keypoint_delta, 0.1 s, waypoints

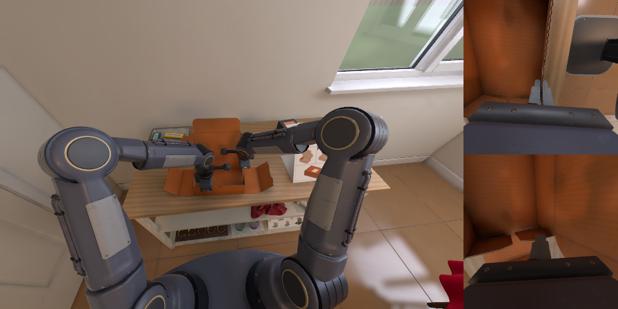R 49 585 502, -4 91 41, -9 -41 91, 0. L -104 621 369, 0 100 -1, 7 -1 -100, 3. Base. Head -8 47. Camera 676, 0 73 69, 100 0 0

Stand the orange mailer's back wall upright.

R500498511509519415502513488 L500500502499500505499500496 B500501500
